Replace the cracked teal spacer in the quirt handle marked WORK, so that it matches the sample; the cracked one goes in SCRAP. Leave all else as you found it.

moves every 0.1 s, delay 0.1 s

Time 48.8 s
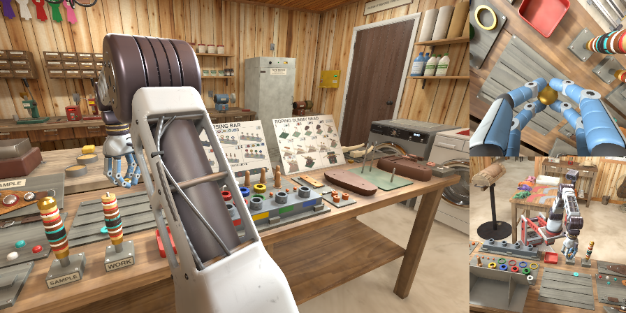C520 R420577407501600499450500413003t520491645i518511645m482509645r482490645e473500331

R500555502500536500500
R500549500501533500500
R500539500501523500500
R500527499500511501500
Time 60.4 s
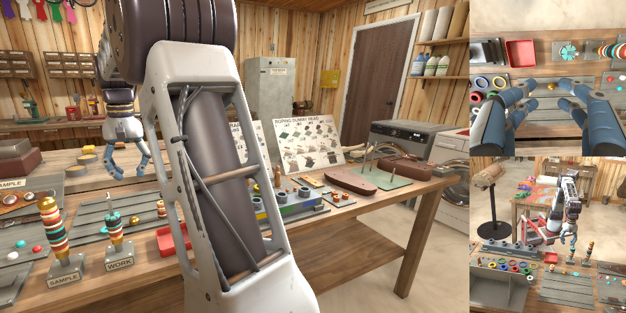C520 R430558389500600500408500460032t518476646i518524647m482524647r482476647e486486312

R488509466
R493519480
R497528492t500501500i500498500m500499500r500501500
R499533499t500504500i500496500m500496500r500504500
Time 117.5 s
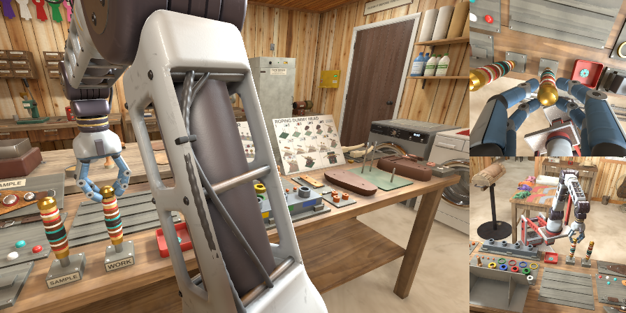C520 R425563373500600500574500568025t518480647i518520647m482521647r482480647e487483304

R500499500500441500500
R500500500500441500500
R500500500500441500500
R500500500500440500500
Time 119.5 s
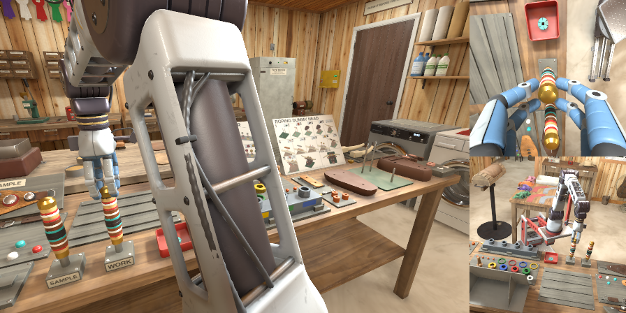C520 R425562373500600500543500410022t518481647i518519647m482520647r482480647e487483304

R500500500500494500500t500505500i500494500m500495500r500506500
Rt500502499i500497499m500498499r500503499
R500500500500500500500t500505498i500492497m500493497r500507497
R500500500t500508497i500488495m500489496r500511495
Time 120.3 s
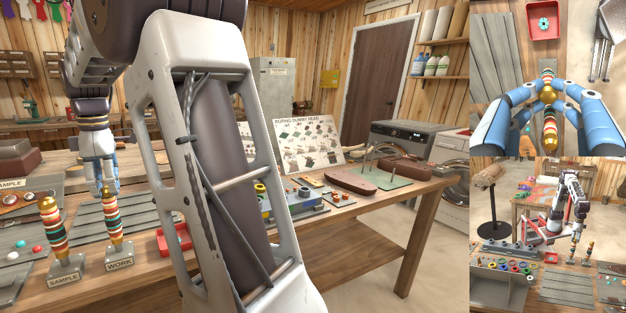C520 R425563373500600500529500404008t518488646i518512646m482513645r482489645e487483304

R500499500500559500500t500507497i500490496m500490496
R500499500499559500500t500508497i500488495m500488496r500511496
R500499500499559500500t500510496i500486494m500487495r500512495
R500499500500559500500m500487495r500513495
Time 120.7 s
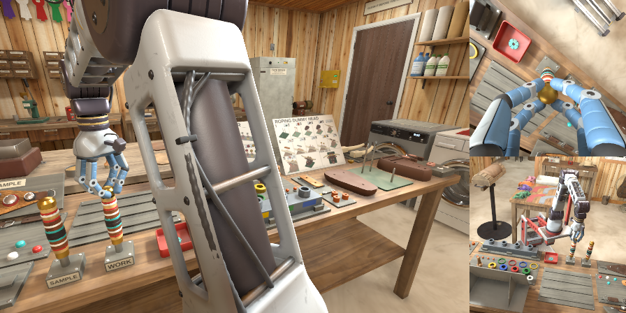C520 R425563373500600500444500417007t519489646i518512646m482512645r482489646e487483304

R500499500500559500500r500512495
R500499500500559500500t499508497i500488495m500489496r500510496
R500499500499559500500t499507497i500489495m500490496r500509496
R500499500499559500500i500490496m500491497r500508497
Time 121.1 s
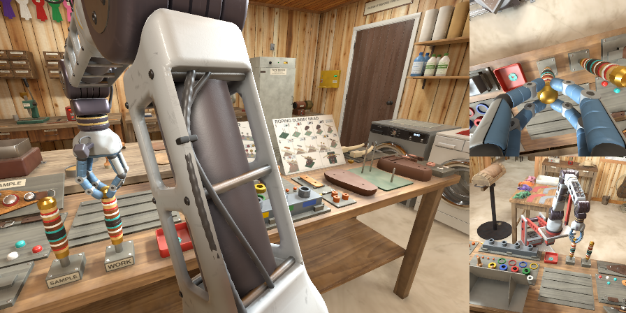C520 R425563373500600500400500491007t519489646i518511646m482512645r482490646e487483304

R500499500500559500500t499506498i500492497m500493497r500507497
R500499500500559500500r500506497
R500499500500559500500t500505498i500493497m500494497
R500499500499559500500i500494497m500495498r500505498
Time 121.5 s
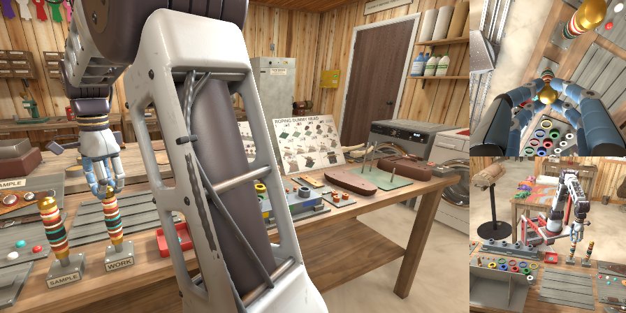C520 R425563373500600500430500571007t519488646i518511646m482512646r482489646e487483304

R500499500500558500500t500504498m500496498r500504498
R500499500500558500500t499505498m500495498
R500499500500559500500t499506498i500493497m500494498r500506498
R500499500500559500500t499508497i501490496m501491496r501509496
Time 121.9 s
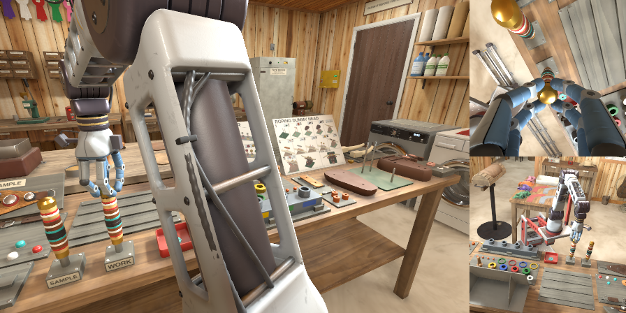C520 R425563373500600500510500600007t519488646i518512646m482512645r482489646e487483304

R500499500500559500500i501489496m501489496r501511496
R500499500500559500500m501490496r501509496
R500499500500559500500t499507497i501491496m501491497r501508497
R500499500500559500500t499506497i501492496m501493497r501506497
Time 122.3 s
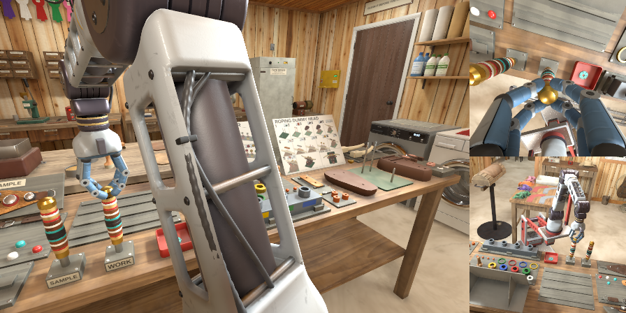C520 R425563373500600500583500555006t519489646i518511646m482512645r482489646e487483304

R500499500500559500500t499505498i501494497m501494498r501505498
R500499500500559500500i501494498m501495498r501504498
R500499500500556500500t500504499i501495499m501496499r501504499
R500499500500539500500t500501499i500498499m500498499r500501499
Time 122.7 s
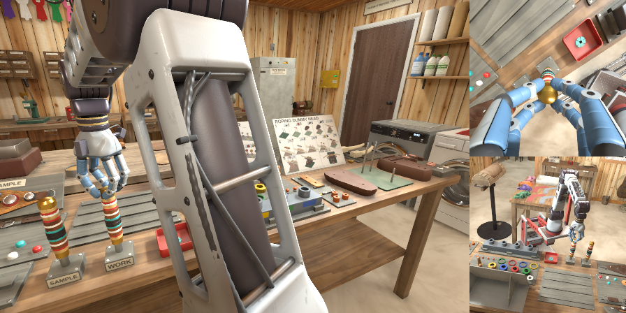C520 R425563373500600500596500471007t519488646i518512646m482512645r482489646e487483303

R500499500500521500500t500500499i500500499m500500499r500500499
R500499500499511500500t500499500m500501500r500499500
R500499500500502500500i500501500
R500499500500478500500t500499500i500501500m500501500r500499500
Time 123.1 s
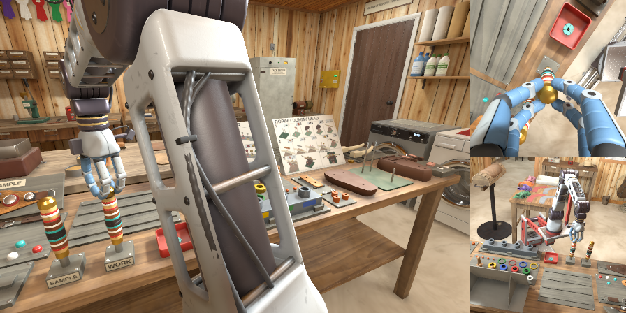C520 R425563373500600500582500443010t519487646i518513646m482513646r482488646e487483304

R500499500500454500500t500497500i500503500m500503500r500497500
R500500501500443500500t499494500i500506500m500507500r500494500
R500500500500440500500t499493500i500506500m500508501r500493500
R500501500500440500500t500496500m500505501r500495500
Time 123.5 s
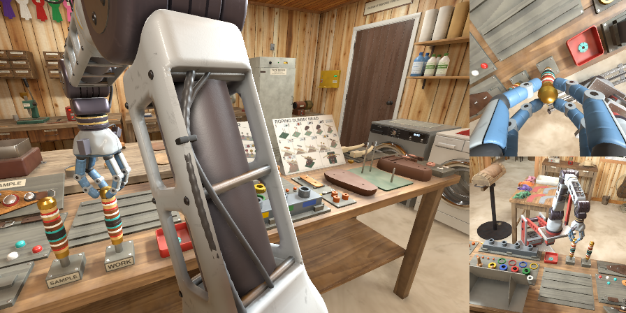C520 R425563373500600500600500507019t518482646i518517646m482518646r482483646e487483304

R500500500500441500500i500501500m500501500r500498500
R500500500500441500500m500499500
R500500500500440501500
R500500500500440501500
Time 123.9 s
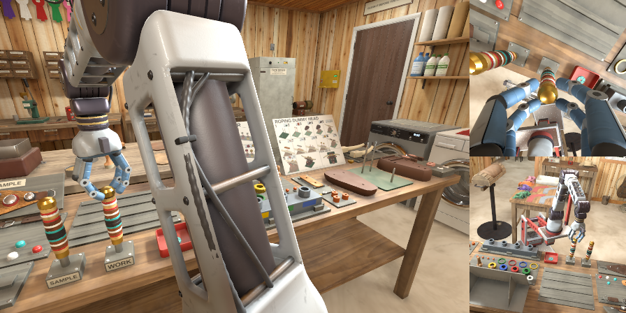C520 R425563373500600500557500582024t519480646i518520646m482520646r482480646e487483304

R501500500501441500500
R500500500501441500500
R500500500500440500500
R500500500500440500500
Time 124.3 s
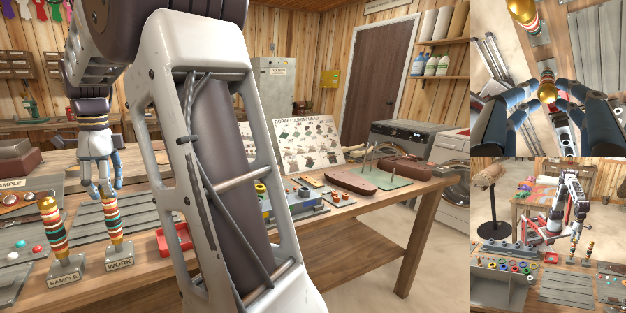C520 R425563373500600500471500596024t519480646i518520646m482520646r482480646e487483303

R500500500500441500500
R500500500500441500500
R500500500500441500500
R500500500500441500500
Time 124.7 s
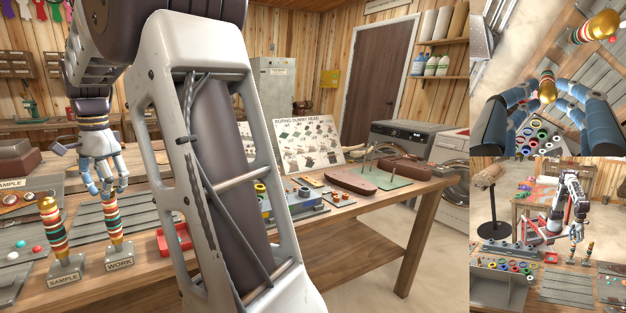C520 R425563373500600500407500538024t519480646i518520646m482520646r482480646e487483304

R500500500500440500500
R500500500501440500500
R500500500501441500500
R500500500500441500500
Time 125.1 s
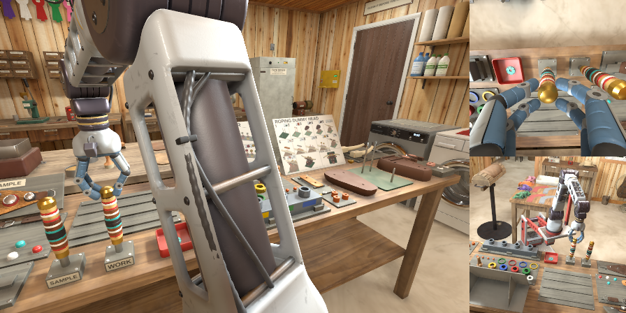C520 R425563373500600500413500451024t519480646i518520646m482520646r482480646e487483304

R500500500500440500500
R500500500500440500500
R500500500500441500500
R500500500500441500500
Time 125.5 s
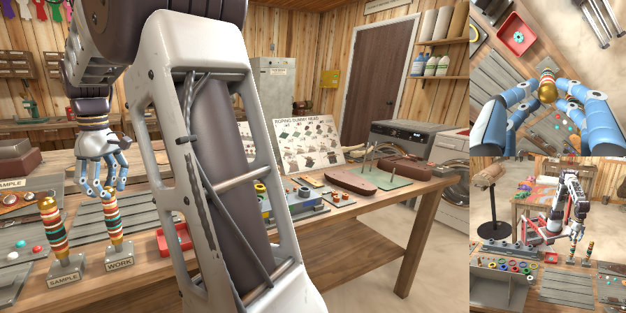C520 R425563373500600500484500401024t519480646i518520646m482520646r482480646e487483304

R500500500501444500500t500501500i500499500m500499500r500501500
R500500500501462500500t500504500i500496500m500496500r500504500
R500500500500482500500
R500500500500494500500t500504500i500496500m500496500r500504500
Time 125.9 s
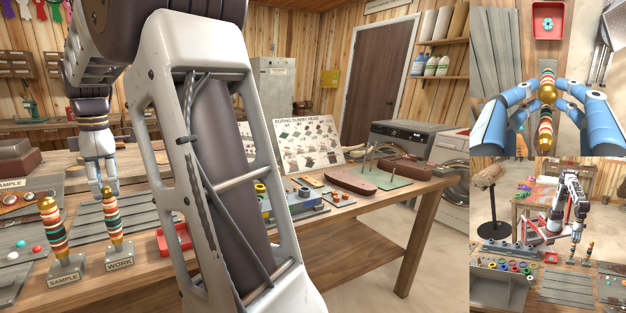C520 R425563373500600500549500413020t519482646i518518646m482518646r482482646e487483304

Rt500504500i500496500m500496500r500504500
R500500500500500500500t500502500i500499500m500499500r500501500
Rt500503499i500495498m500495498r500505498
R500500500500504500500t500506497i500490496m500490496r500510496
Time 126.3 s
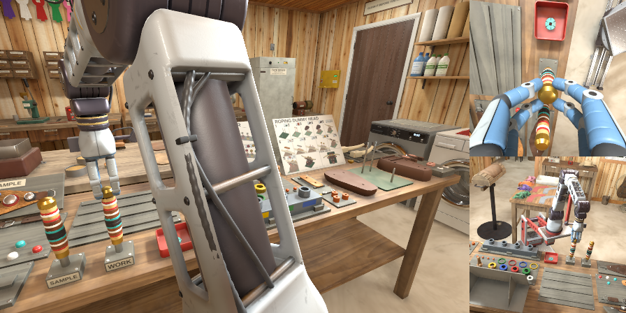C520 R425563373500600500551500414013t519486646i518515646m482515646r482485646e487483304

R500500500500524500500t500508497i500486495m500486495r500513495
R500500500500546500500i500488495m500487495
R500499500500557500500t500506497i500489495m500488495r500511495
R500499500500559500500t499506497i500488495m500488495r500512495
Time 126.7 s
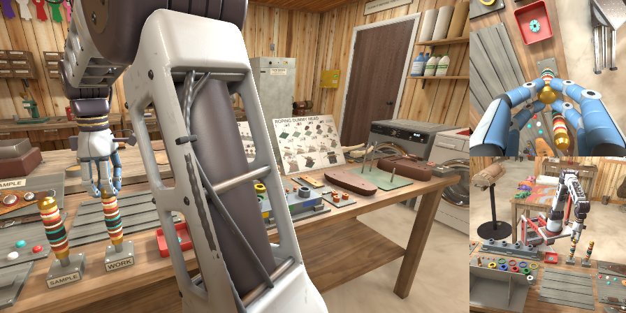C520 R425563373500600500508500400006t519489645i518511645m482512645r482489645e487483304

R500499500500559500500
R500499500499559500500
R500499501499559501500
R500499501500559500500
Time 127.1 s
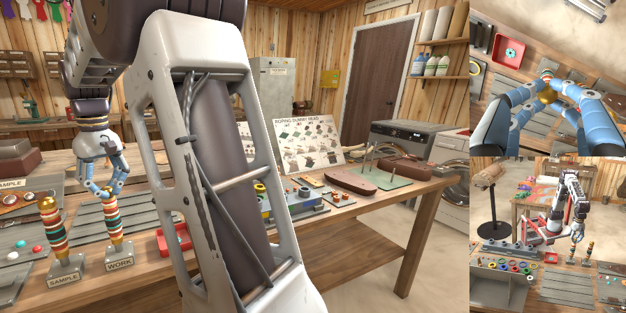C520 R425563373500600500427500431005t519489645i518510645m482511645r482489645e487483304

R500499500500559500500
R500499500500559500500
R500499500500559500500
R500499500500559500500
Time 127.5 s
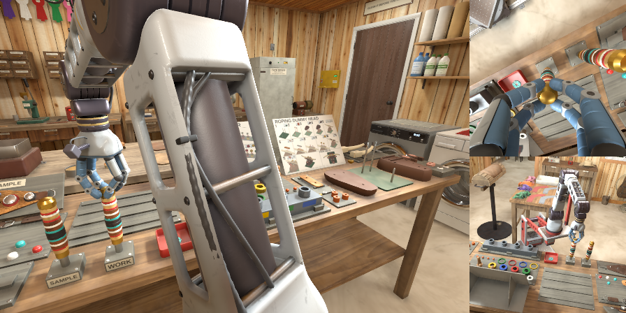C520 R425563373500600500401500513005t519489645i518510645m482511645r482489645e487483304

R500499500500559500500
R500499500499559500500
R500499500499558500500
R500499500500558500500
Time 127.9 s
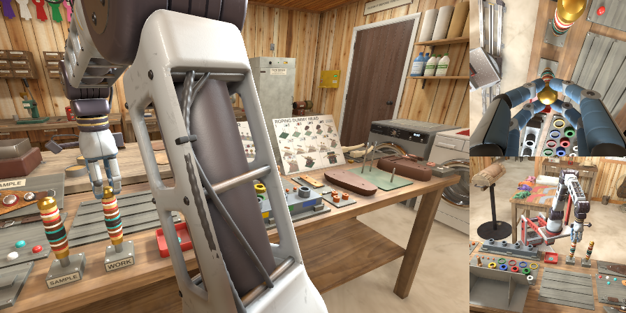C520 R425563373500600500447500585005t519489645i518510645m482511645r482489645e487483304

R500499500500559500500
R500499500500559500500
R500499500500559500500
R500499500500559500500
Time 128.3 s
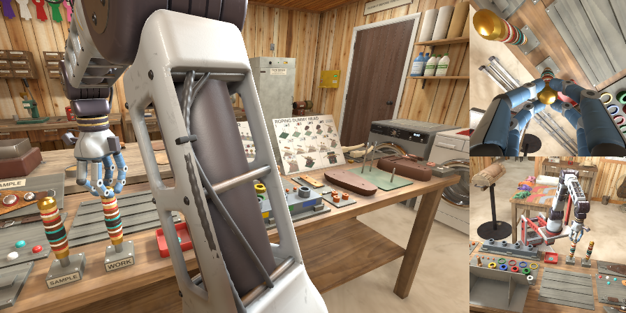C520 R425563373500600500532500595005t519489645i518510645m482511645r482489645e487483304

R500499500500559500500
R500499500500559500500
R500499500500559500500
R500499500500559500500
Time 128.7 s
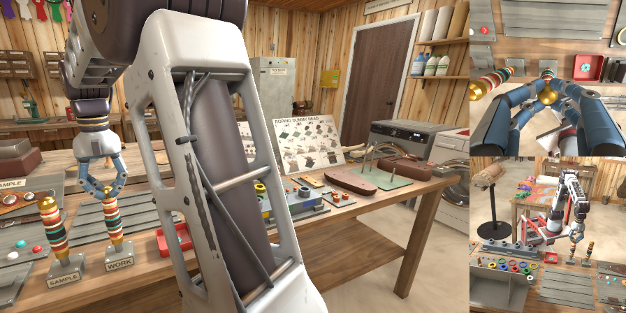C520 R425563373500600500593500535005t519489645i518510645m482511645r482489645e487483304

R500499500500559500500
R500499500500556500500t500505498i500492496m500491496r500509496
R500499500500539500500t500502499i500497499m500497499r500503499
R500499500500521500500t500499500i500501500m500501500r500499500
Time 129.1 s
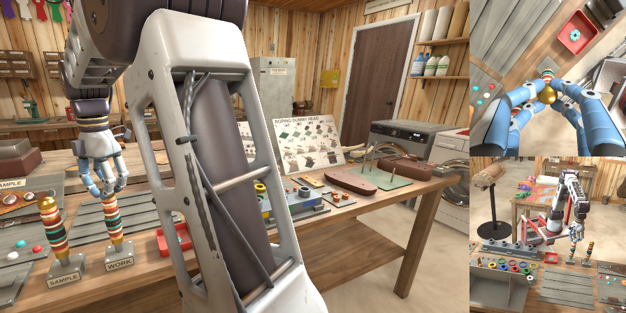C520 R425563373500600500589500455006t519489645i518511645m482511645r482489645e487483304

R500499500500511500500
R500499500500502500500t500499500i500501500m500501500r500499500
R500499500500478500500t500499500
R500499500500453500500t500497500i500503500m500503500r500497500
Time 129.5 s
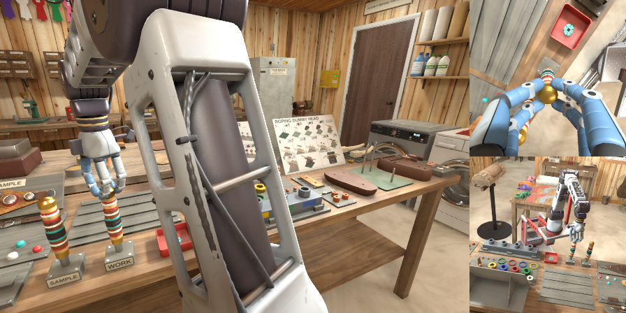C520 R425563373500600500585500448009t519487645i518513646m482513646r482486645e487483304

R500499500500442500500t499496500m500503500
R500500500500441500500i500502499m500503499r500497499
R500500500500441500500t500499499r500499499
R500501500500441500500t500501500
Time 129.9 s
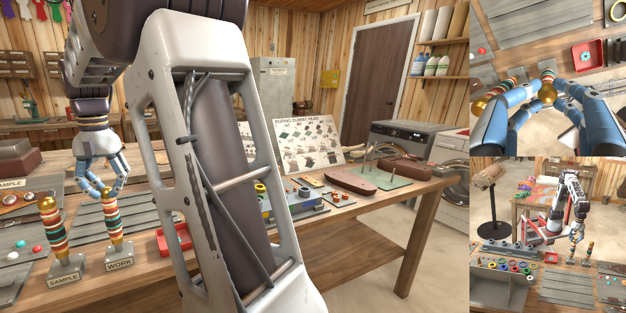C520 R425563373500600500596500529016t518483645i518515645m482516645r482484645e487483304

R500500500500440500500t500501500i500501500m500501500
R500500500500440500500t500499501i500502501m500502501r500499501
R500500500500441500500t500498501i500503501r500498501
R500500500500441500500t500497501m500502501
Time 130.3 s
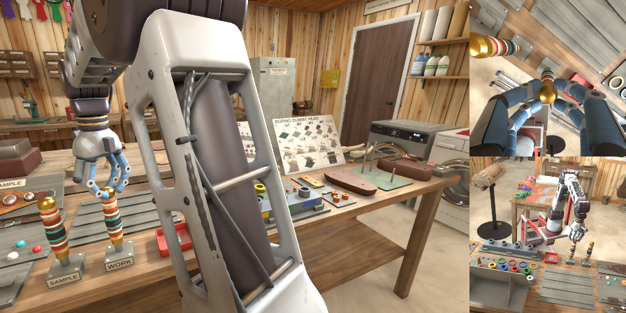C520 R425563373500600500537500593017t518484645i518517645m482518645r482483645e487483304

R500500500500440500500i500502501r500498501
R500500500500440500500t500498501
R500500500500441500500i500501501m500501501
R500500500500441500500
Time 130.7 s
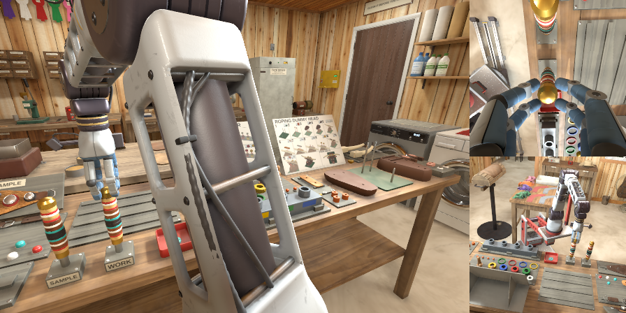C520 R425563373500600500450500587022t518481646i518519646m482519646r482481646e487483304

R500500500500441500500
R500500500500441500500
R500500500500440500500
R500500500500440500500
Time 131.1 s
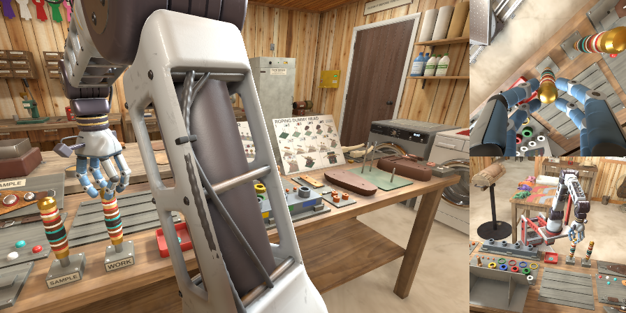C520 R425563373500600500401500516023t518480647i518520647m482520647r482481646e487483304

R500500500500441500500
R500500500500441500500
R500500500500440500500
R500500500500440500500
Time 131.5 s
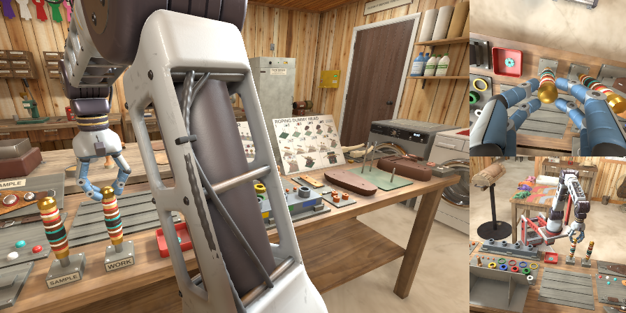C520 R425563373500600500426500433023t518480647i518520647m482520647r482481646e487483304

R500500500500441500500
R500500500500441500500
R500500500500441501500
R500500500500444501500t500502500i500498500m500498500r500501501
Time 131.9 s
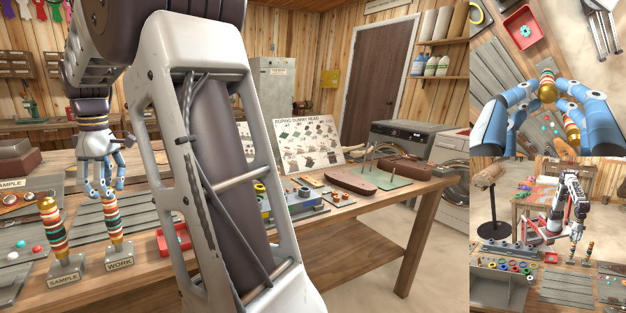C520 R425563373500600500506500400023t518480647i518520647m482520647r482481646e487483304

R500500500501462500500t500505500i500495500m500495500r500504501
R500500500501482500500i500495500m500495500
R500500500500494500500t500505500i500495500m500494500r500506500
Rt500503499i500495498m500495498r500506498
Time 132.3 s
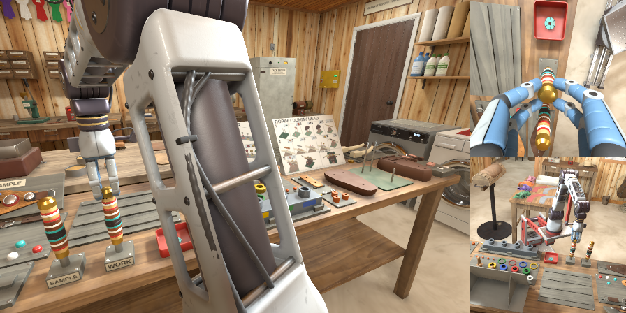C520 R425563373500600500551500414015t518485647i518515647m482516647r482484647e487483304

R500500500500500500500t500507498i500489496m500489496r500511496
R500500500t500510495i500484493m500484493r500516493
R500500500500504500500t500510495i500484493
R500499500500524500500
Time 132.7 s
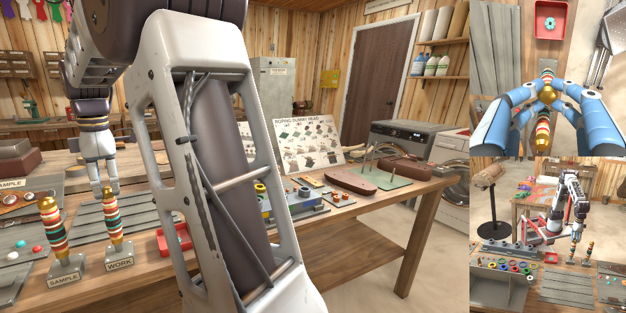C520 R425563373500600500551500414007t519489645i518512646m482511646r482488646e487483304

R500499500500546500500m500487494
R500499500500557500500i500487494
R500499500500559500500t500507497
R500499500500559500500
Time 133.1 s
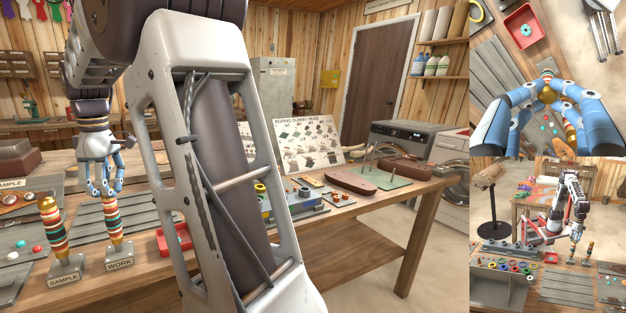C520 R425563373500600500485500401005t519489645i518511645m482511645r482489646e487483304

R500499500499559500500
R500499500499559500500
R500499500500559500500
R500499500500559500500
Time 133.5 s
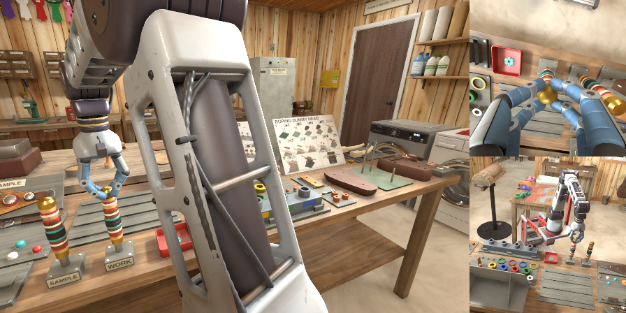C520 R425563373500600500414500449005t519489645i518511645m482511645r482489646e487483304

R500499500499559500500
R500499500499558500500
R500499500500558500500
R500499500500559500500
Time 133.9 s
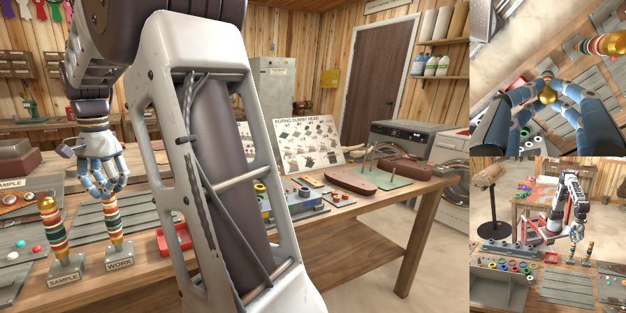C520 R425563373500600500406500534005t519489645i518511645m482511645r482489646e487483304

R500499500500559500500
R500499500500559500500
R500499500500559500500
R500499500500559500500
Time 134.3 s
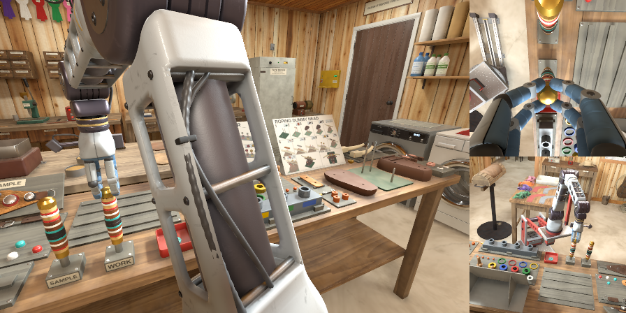C520 R425563373500600500467500594005t519489645i518511645m482511645r482489646e487483304

R500498500500559501500
R500498500500559501500
R500499500500559500500
R500499500499559500500
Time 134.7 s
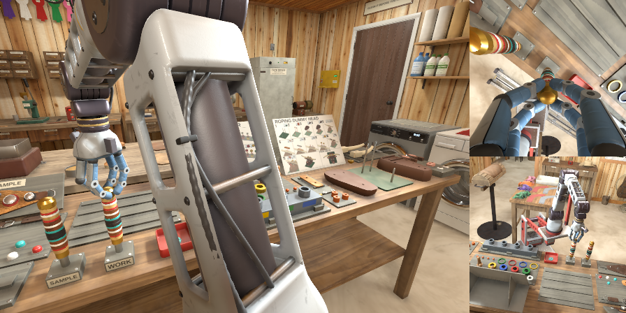C520 R425563373500600500552500586005t519489645i518511645m482511645r482489646e487483304

R500499500500559500500
R500499500500559500500
R500499500500559500500
R500499500500559500500
